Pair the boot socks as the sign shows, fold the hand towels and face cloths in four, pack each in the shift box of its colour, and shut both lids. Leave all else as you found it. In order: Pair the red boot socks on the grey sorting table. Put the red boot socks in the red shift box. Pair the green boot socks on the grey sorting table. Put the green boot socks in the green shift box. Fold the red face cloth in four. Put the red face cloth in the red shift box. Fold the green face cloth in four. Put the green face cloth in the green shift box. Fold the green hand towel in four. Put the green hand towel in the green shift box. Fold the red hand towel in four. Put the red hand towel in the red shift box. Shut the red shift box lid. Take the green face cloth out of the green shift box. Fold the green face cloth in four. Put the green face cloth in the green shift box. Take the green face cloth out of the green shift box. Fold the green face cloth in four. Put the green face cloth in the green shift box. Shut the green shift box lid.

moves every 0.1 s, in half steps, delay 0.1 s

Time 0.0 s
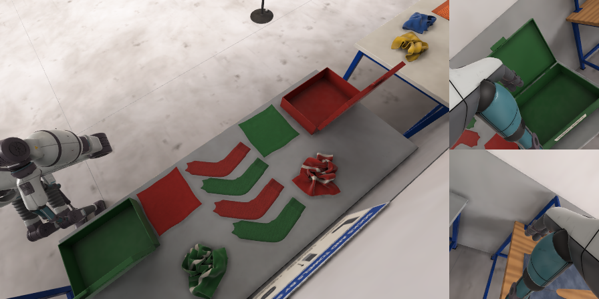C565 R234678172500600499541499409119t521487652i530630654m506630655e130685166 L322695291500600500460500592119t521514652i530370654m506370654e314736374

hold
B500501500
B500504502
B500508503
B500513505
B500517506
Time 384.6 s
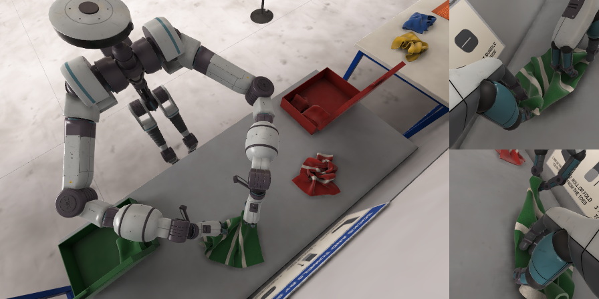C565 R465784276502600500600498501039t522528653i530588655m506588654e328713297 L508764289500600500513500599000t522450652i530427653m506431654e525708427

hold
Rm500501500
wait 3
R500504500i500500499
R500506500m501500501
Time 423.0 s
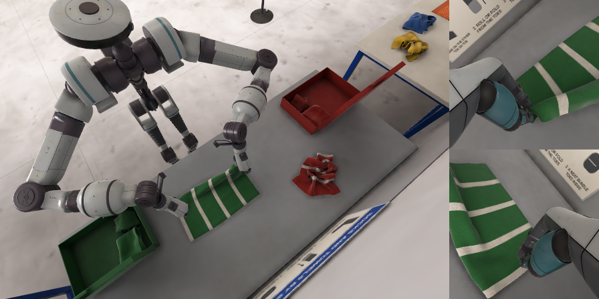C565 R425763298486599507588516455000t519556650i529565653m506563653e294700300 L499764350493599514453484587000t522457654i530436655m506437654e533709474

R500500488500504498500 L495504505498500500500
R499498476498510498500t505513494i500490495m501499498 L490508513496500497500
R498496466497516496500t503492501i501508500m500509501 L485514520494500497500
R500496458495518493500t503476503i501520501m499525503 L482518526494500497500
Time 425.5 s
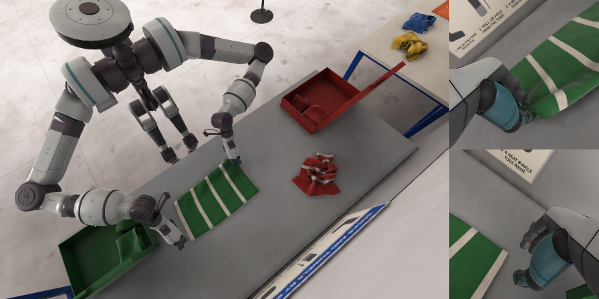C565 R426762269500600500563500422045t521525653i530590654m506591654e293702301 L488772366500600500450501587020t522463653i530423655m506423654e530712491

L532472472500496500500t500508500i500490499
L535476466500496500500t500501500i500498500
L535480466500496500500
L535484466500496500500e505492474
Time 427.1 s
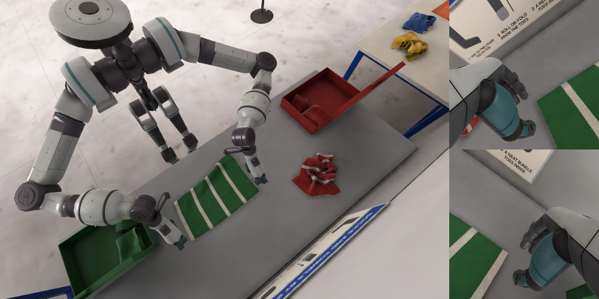C565 R426763269500600500563500422045t521525653i530590654m506591654e293702301 L517763337500600500442500581046t522475653i530409654m506409655e532712470

L507500493
hold
hold
hold
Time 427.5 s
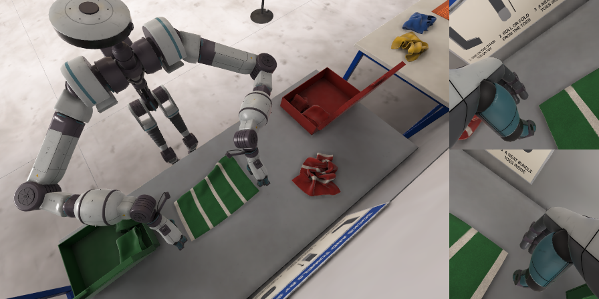C565 R426762269500600500563500422045t521525653i530590654m506591654e293702301 L518763335500600500441500581046t522475653i530409654m506409655e532712469

R508504503500502500500 L495504495
R517510506500504500500 L491510489500498500500
R527520508498504500500 L488518482500498498500
R533524508498504500500 L487524478498500498500
R533528508498506500500 L485528478
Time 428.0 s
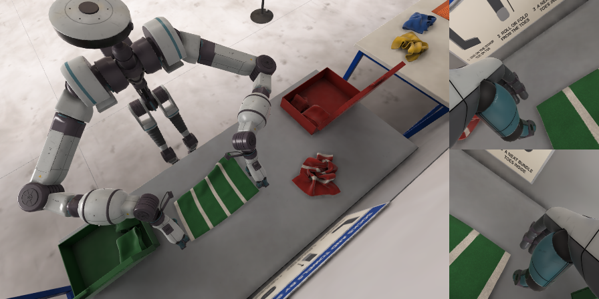C565 R430765271500600499561499420045t521525653i530590654m506591654e298706300 L516766333501600500441501581046t522475653i530409654m506409655e531715465

R529530510498506500500 L486530482
R523534509498506498500 L490532487498498498500e494514485
R519536509498504498500 L489536489
R515540506498504500500 L493540491
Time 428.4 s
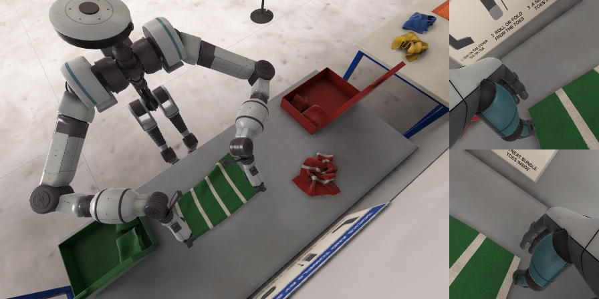C565 R436772273501600499557498418045t521525653i530590654m506591654e303712300 L513772329502600499440502580046t522475653i530409654m506409655e529718462

R512540504e514514502 L497542494498500500500
R506538503 L499538496
R504532503 L498534498
R502524502 L498524500
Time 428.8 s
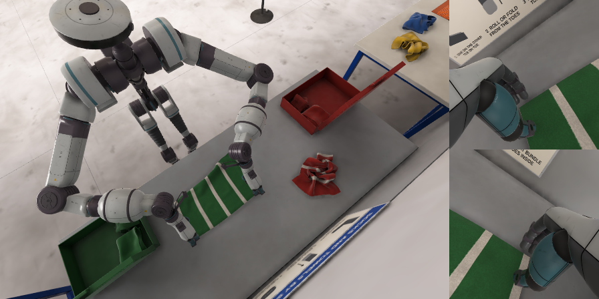C565 R438780273501600498556498417045t521525653i530590654m506591654e306715301 L513781327502600498440502580046t522475653i530409654m506409655e527722461

R500516500 L498516500
R500508500 L500508500
hold
R500500500
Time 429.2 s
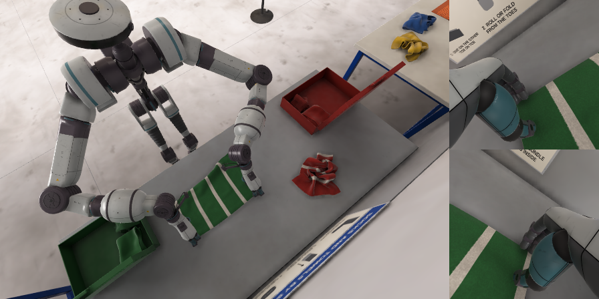C565 R438783273501600498556498417045t521525653i530590654m506591654e306716301 L512784327502600498440503580046t522475653i530409654m506409655e527723462

hold
L500502500
R500502500 L500504500
R500506500 L500506500
R500508500 L500506500
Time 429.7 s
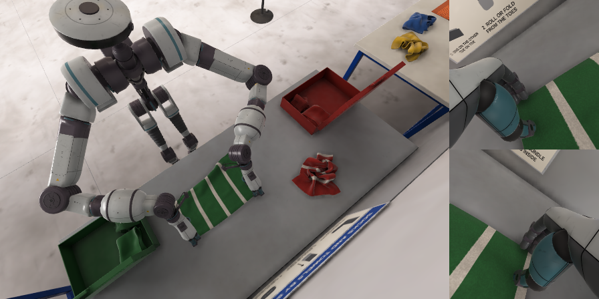C565 R438784273501600498556497417045t521525653i530590654m506591654e306716302 L513784327502600498440503580046t522475653i530409654m506409655e527723462

R500508500 L500506500
R500508500 L500506500
R500508500 L500508500
R500510500
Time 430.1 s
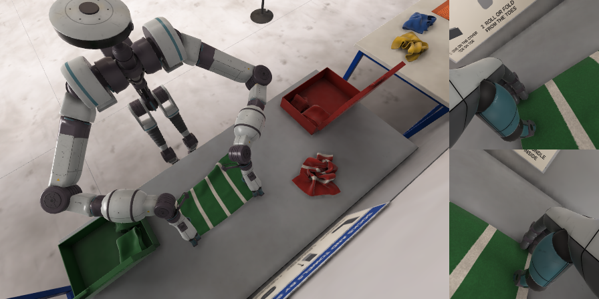C565 R438785273501600498556497417045t521525653i530590654m506590654e306716302 L512785327502600498440503580045t521475653i530409654m506409655e526724462

Rt501500501
L502508498
hold
hold
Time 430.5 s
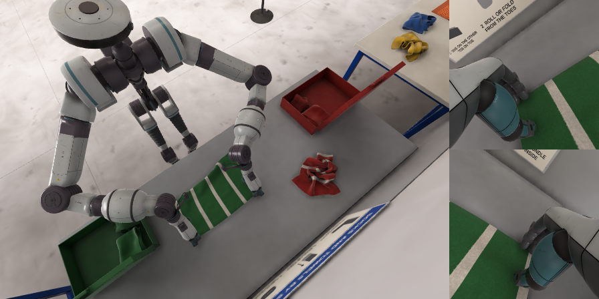C565 R438785274501600498556498417044t521526653i530591654m506591654e307717302 L512785327501600498440502580045t521475653i530409654m506409654e526724461

Rt501502500i500499500m500499500 Lt500499500i500501500m500502500
R498508500t501505500i500496500m500496500 L500506500t500496500i500504500m500505500
R498508502 L500506502
R498508502t501505500i500496500m500496500 L499506504i500504500m500505500
R498508502t501505500i500496500m500496500 L500506502t500496500i500505500m500505500
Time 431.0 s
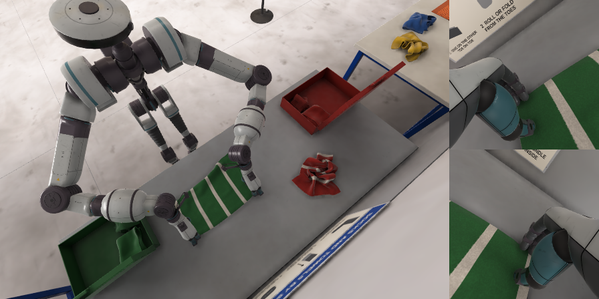C565 R438785274501600498556498417038t521528653i530587654m506587654e306717302 L512785328501600498440502580038t521472653i530413654m506414654e527724462

R498506502t501505500i500496500m500496500 L500506502m500505500
R498508502t501505500i500495500m500496500 L500506502t500497500i500505500m500505500
R498508502t500506500i500495500m500496500 L500508502t500496500i500505500m500505500
R498508502i500495500m500496500 L500506502i500505500m500505500
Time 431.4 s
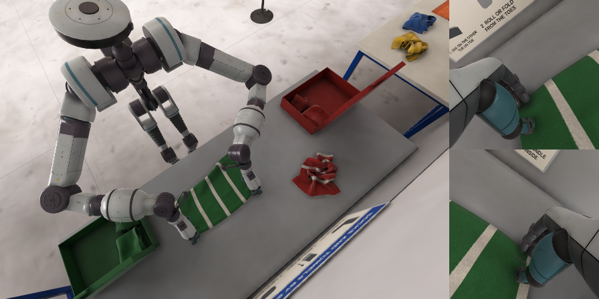C565 R437785275501600498556498417030t521532654i530582655m506582654e306717302 L511785328501600498440502580030t521469653i530419655m506420655e526724462

R498508502t500506499i500495500m500496500 L499506504t500496500i500505500m500505500
R498508502t501507499i500495500m500496500 L500508502t500496500i500505500m500505500
R498508502i500495500m500496500 L500508502t500496500i500505500m500505500
R498508502i500495500m500495500 L498506502t500496500i500505500m500505500
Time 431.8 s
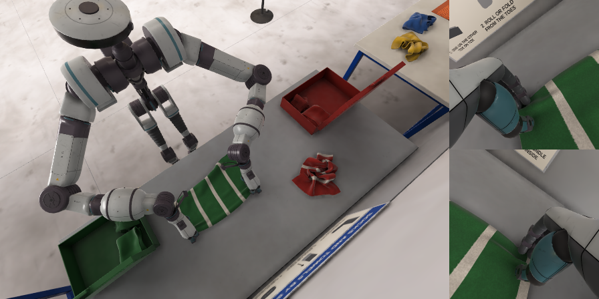C565 R436785276501600498556498417020t521537653i530576655m506577654e305717302 L511785329502600498440503580020t521466653i530424655m506426655e526724463

Rt500504500i500494500m500495500 L499506504t500495500i500506500m500505500
R498508502t500504500i500494500m500495500 L500508502t500495500i500506500m500506500
Rt500505500i500494500m500495500 L500508502t500495500i500506500m500506500
R498508502t500505500i500493499m500495500 L498508502t500499500i500507500m500506500
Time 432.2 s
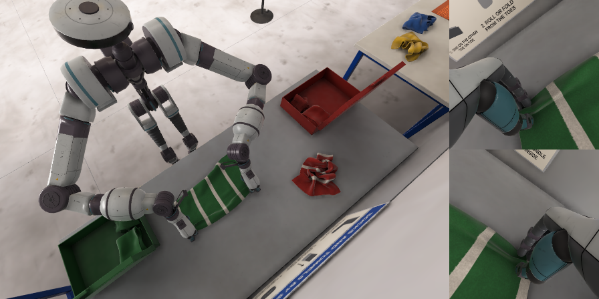C565 R436785276501600498556498417011t521540653i530571655m506572654e304717302 L511785330502600498440503580012t521463653i530429656m506431655e527724463

Rt500506500i500493499m500495500 L500508502i500508499m500507499
R500510500t500506500i500493500m500495500 Li500503499m500507499
Rt500502500i500494500m500495500 Lt500492498i500507497m500503498
R500508498t500501499i500494499m500494500 Lt501480495i499513495m501505497
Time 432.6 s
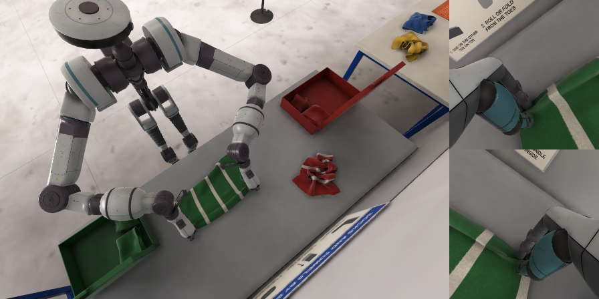C565 R436784277501600498556498417004t521542654i530565656m506567655e304717302 L510785330502600498440503580005t522461653i530435655m506438655e526724464

Rm500494499 L500508500t503470490i499520492m501507495
Rt501511497i499494498m500497498 Lt503468488i499520491m501509495
Rt502524493i499487495m500495496 Lt503468488i498520491m501510495
Rt503535488i498480491m501492495 Li496519491
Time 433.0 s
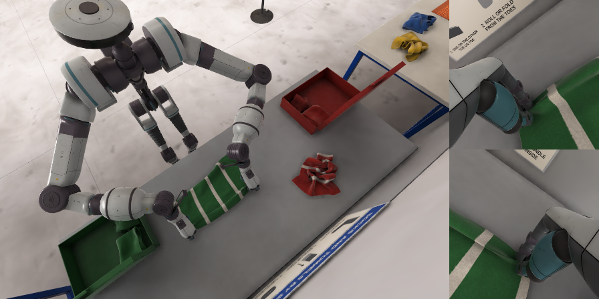C565 R436785276501600498556498417001t521542654i530562655m506564654e304717302 L510785330502600498440503580001t520458653i528437654m506437654e526724464

Rt504536486i498478490m501491495 Lt505468488i500521491m500510495
Li500522490m500511495
Rt504535486m500491495 Lt504468487
Lt505467487
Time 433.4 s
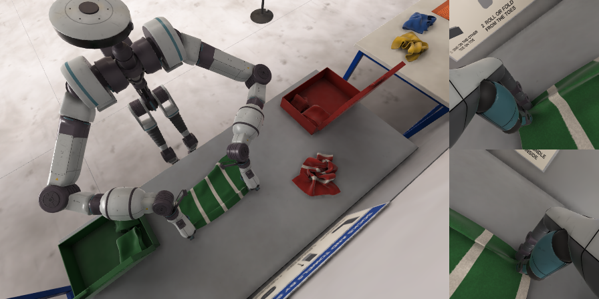C565 R436785277501600498556498417000t521544654i531562655m506563654e304717302 L510785330502600498440503580000t521458653i530438655m506438654e526724464

R502502498 L502502498i498522490m501511495
R503494496i497477490m501490495 L503494496
R505484493 L503484494502500500500
R505474493502500500500 L505474493t504466487m501512494
R505470495 L505468493t504465487i498522490
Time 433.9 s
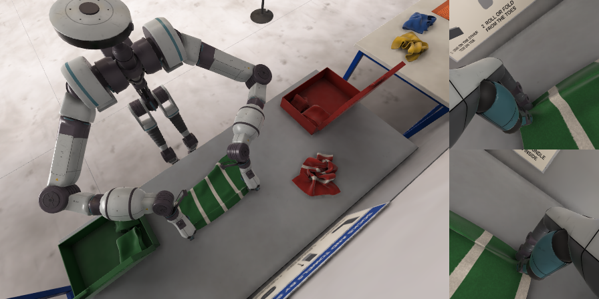C565 R437782276501600498556498417000t521544654i530562655m507563654e305716302 L511783329502600499440502580000t521459653i530438655m506438654e527723463

R505470495 L503468494502500502500
R507470495500498502500 L503470494
R507470495502498502500 L505470493
R507472495 L503472492502500500500
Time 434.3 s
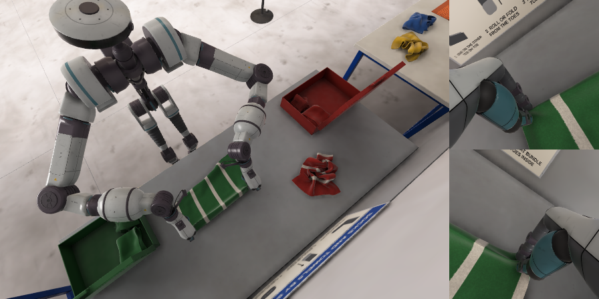C565 R438775274500600499557499418000t521544654i530562655m507563654e306713301 L512775328501600499440501580000t521459654i530439654m507438655e528721461

R505476495 L503476494
R503482496e503486494 L503482496502502502500e507486495
R502488498 L502486498
R502492498 L502490498500500500500
